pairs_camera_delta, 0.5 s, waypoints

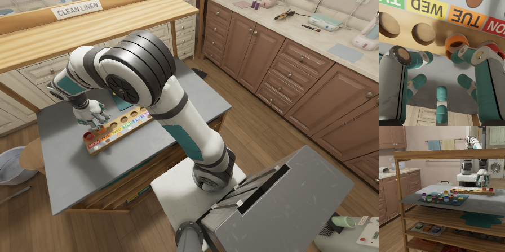R -456 -32 704, -15 39 91, -99 -8 -12, 53, tips 0 -35 147, 33 -11 146, 20 28 147, -21 28 147, -32 -11 147. Base. Camera 676, 0 -52 -85

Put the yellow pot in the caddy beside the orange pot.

position x=+101 y=-144 z=+97 rotation rx=+1.0 ry=+3.5 rz=+8.4 grip=+1 thumb thumb_x=+0 thumb_y=+0 thumb_z=+0 index index_x=+0 index_y=+0 index_z=+0 middle middle_x=+0 middle_y=+0 middle_z=+0 ring ring_x=-1 ring_y=+0 ring_z=+0 little little_x=+0 little_y=+0 little_z=+0 | base forward=+0 left=+0 turn_left=+0.0
